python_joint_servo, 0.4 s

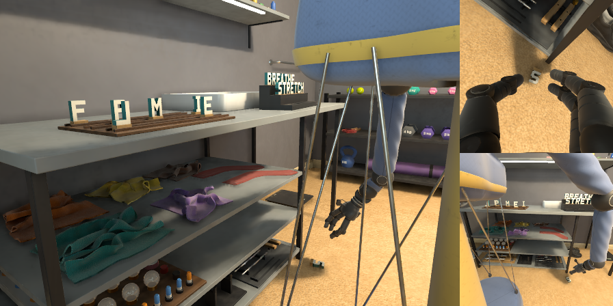R joints 22 56 -113 50 32 13 160, 418 -712 214, 52 23 -82, 59 -79 15, 49, tips 0 -36 177, 15 35 178, -15 35 178. Torso joints 647. Base. Camera -118 645 906, 64 -74 -21, -76 -65 -2
arm.servo_j([0.387, 0.974, -1.979, 0.878, 0.567, 0.222, 2.789])
arm.gripper.move(0.049)
arm.move_thumb(0.000, -0.036, 0.177)
arm.move_index(0.015, 0.035, 0.178)
arm.move_middle(-0.015, 0.035, 0.178)
torso.move(0.647)
base.move(0.000, 0.000, 0.000)

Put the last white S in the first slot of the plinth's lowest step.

arm.servo_j([0.392, 0.983, -1.981, 0.893, 0.563, 0.218, 2.784])
arm.gripper.move(0.048)
torso.move(0.604)
